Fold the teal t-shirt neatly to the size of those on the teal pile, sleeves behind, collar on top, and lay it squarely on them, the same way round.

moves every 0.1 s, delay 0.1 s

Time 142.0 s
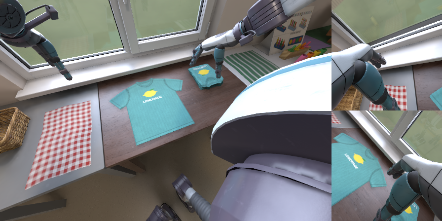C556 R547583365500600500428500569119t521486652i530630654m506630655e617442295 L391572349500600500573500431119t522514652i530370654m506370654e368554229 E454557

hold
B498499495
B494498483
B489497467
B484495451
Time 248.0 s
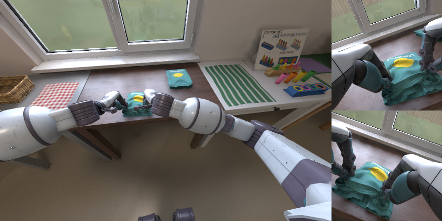C552 R470628359468593519486476596000t520552653i532562655m507558653e602611302 L439626355525592529513527405000t520447653i530437655m506439654e340562243 E492552

R501501492509500501500 L500501493509500501500
R501502492509500501500 L500502492509500501500
R501502492509500502500 L500503492509500501500e499506490
R501502492510500502500 L500503493509500501500
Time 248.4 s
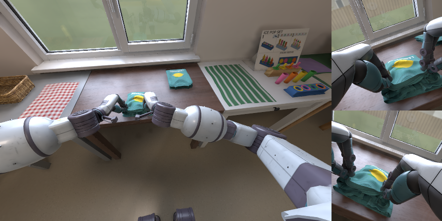C552 R470628356467589531487463592000t520552653i532562655m507558653e605614298 L439626353524588540512538408000t520447653i530437655m506439654e339566238 E492552

R501503491510500501500 L500504493510500501500
R501503491510500501500e506507488 L501504493510500501500
R501503493509500502500 L500504493509500501500
R501503493509500502500 L500504494509500501500
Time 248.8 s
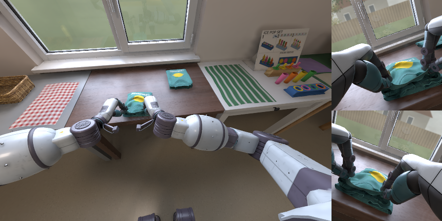C552 R471628353465583543488451586000t520552653i532562655m507559653e607618293 L439628350522583552512551415000t520447653i530437655m506439654e339569234 E492552

R501504493509500501500 L500504495509500501500
R501503493510500501500 L500504495509500501500
R501504494509500501500 L499505495508500501500
R501504495508500502500 L500505495508500501500
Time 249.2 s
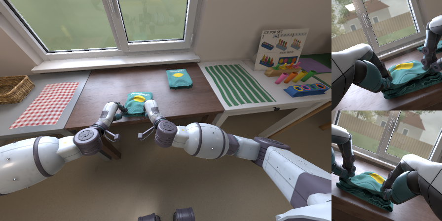C552 R471629351464576553489440579000t520552653i532562655m507559653e609621287 L439629348521576562511561421000t520447653i530437655m506439654e339573231 E492552

R501505495508500502500e504505491 L500504496508500501500
R501505495508500501500e504504492 L500504496507500501500
R500504496507500501500 L500504496506500501500
R500503496506500501500 L500504497506500501500
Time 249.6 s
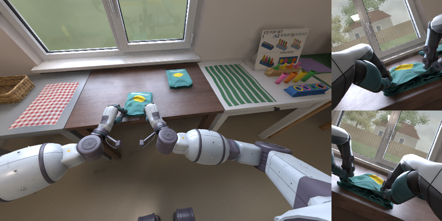C552 R472631349462570561490431572000t520552653i532561655m507559653e610623283 L438630347520569569509569428000t520447653i530437655m506439654e340576228 E492552

R500503497506500501500 L500504497505500500500
R500503497505499501500 L500503498505500500500
R500502498
R500501499501500500500
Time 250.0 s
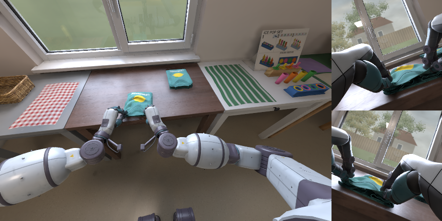C552 R472632348461564566490426566000t520552653i532561655m507559653e611625280 L439631346519564574509574433000t520447653i530437655m506439654e340579227 E492552

hold
hold
hold
R501501500501500500500 L500501498501500500500
R501501499502500500500 L500502497
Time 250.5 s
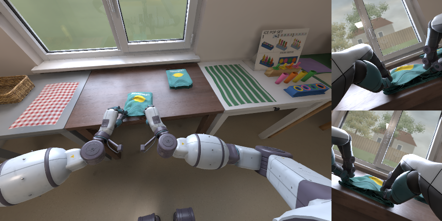C552 R471632348461564566490426566000t520552653i532561655m507559653e611625280 L439631346519564574509574433000t520447653i530437655m506439654e341579227 E492552

R501502498502500501500 L500502496502500501500
R500502498503500501500 L500502495503500501500e500500500
R500503498 L501503494503500500500
R500503498503500500500 L501503494503500500500
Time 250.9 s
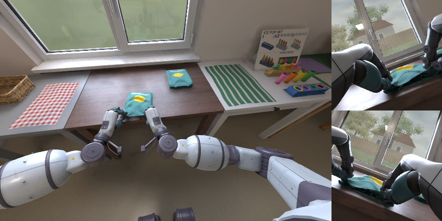C552 R472632347461562568491424564000t520552653i532561655m507559653e611626278 L439632344519562576508576436000t520447653i530437655m506439654e341580226 E492552

R501502498 L500502495503500500500
R501502498502500501500 L500502496
R500500499 L500501498501500500500t502501500i500499500m499497501
R500501499501500500500
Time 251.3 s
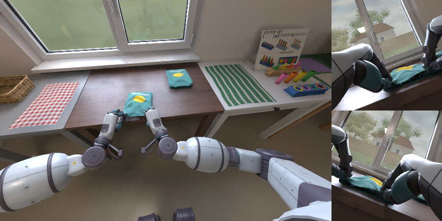C552 R472633346461560570491422562000t520552653i532561655m507559653e611627277 L439633342519559578508578438000t520447653i530437655m506439654e341581225 E492552

R500500500
Lt501498499i500501499m500499500
Lt501496499i500502499
Lt501497499
hold
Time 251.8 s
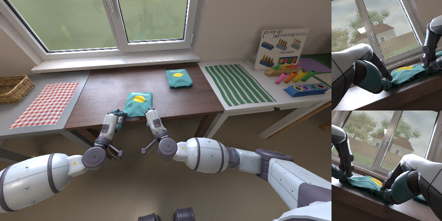C552 R472633346461559571491421561000t520552653i532561655m507559653e611627276 L439633342519559578508579439000t520449653i531435655m506437654e341581225 E492552

Lt501498499
hold
hold
hold
Lt501497499m500501500
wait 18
R499499499t505524490i497483492m500494497 L500500499t501499499i500501499m500499499
R500498497t503515495i497490496m500499499 L501499498t501500500i500500499m500498500
R501497495499500500500t502500500i500506501m499507501 L502499495499500500500t501506500i500494500m500494500
R502498492498501500500t503499501i501503500 L502499493498500500500t501504501i500496501m500496501
R502499489497500500500t503495501i501507500m500508501e502499499 L503499490497500500500t501507500i500494500m500494500
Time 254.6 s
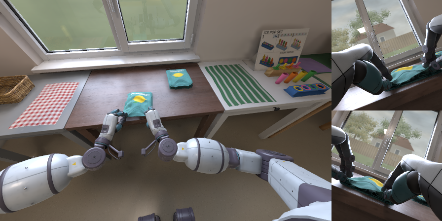C552 R472632345461559570491422561000t519552653i529564655m506561653e612627276 L439632341519559578508578438000t520450652i531434654m506434654e341581225 E492552

R502500487496500499500t503497501i500500499m500503501e503498499 L503500487496500500500t500503500i500498500m500497500
R503500486494500499500t502495500i500504499m500504501e504498498 L503500485494500499500t500505500i500495500m500495500
R503499485493500499500t500499499i500500499m500501500e503500498 L503499485493500499500t500502500i499498500m500498500
R504496488492500499500t499496500i500503500m500504500 L503496488492500499500t500504500i499496499m500495500
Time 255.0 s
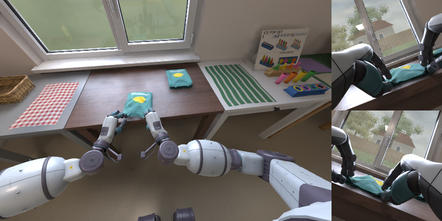C552 R473632340461564567491425566000t522548654i530569655m506568655e612627275 L440633336519564575509575434007t521456653i531428655m506429654e340579223 E492552

R503493491491500499500t499499500i500501501m500502500 L503493491491500499500t500501500i499499499m500498500
R502490495490500499500t499496500i500504500m500505500 L502490495490500499500t500504500i500495500m500495500
R501490498490500498500t500499500i500501500m500502500 L501490498490500499500t501502500i500497500m500498500
R501490502490500498500t500496500i500504500m500504500 L501490502490500498500t501505500i500495500m500495500
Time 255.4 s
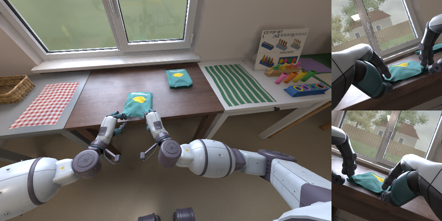C552 R474630336462572558490434575006t521545653i530571655m506571655e613626276 L441630332520572566510566425014t521459653i530425654m506425654e338574221 E492552

R501491504490500498500t500499500i500501500m500501500 L501491504490500498500t500502500i500498500m500498500
R500494506490500499500t500496500i500504500m500504500 L500493507490500499500t500505500i500496500m500495500
R500495509491500499500t500499500i500501500m500501500e495491516 L500496509490500499500t500503500i500498500m500498500
R500499511491500499500t500496500i500504500m500504500 L500499512491500499500t500506500i500495500m500495500
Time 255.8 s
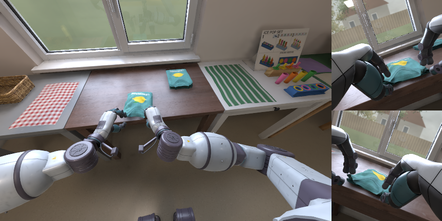C552 R475627337464580548489446583012t521542653i530574655m506574655e611624281 L442627333522580556512554417023t521463653i530420654m506420654e337570223 E492552

R500500512493500499500t500494500i500506500m500506500 L500500512493500499500t500507500i500493500m500493500
R499501508495500499500t500490500i500509500m500509500 L499501508496500500500t500510500i500490500m500490500
Rt500489500i500511500m500511500 Lt500511500i500489500m500489500
R500499500t500489500i500511500m500511500 Lt500511500i500489500m500489500
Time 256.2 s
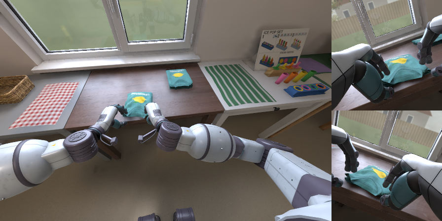C552 R475627340465585539488454588026t521535653i530581655m506581655e610621286 L442627337523585547512546412039t521471653i530413654m506412654e337569227 E492552

Rt500489500i500511500m500511500 L500499499t500511500i500489500m500489500
Rt500488500i500511500m500511500 Lt500511500i500489500m500489500
Rt500488500i500511500m500511500 Lt500512500i500489500m500489500
Rt500488500i500511500m500511500 Lt500512500i500489500m500489500
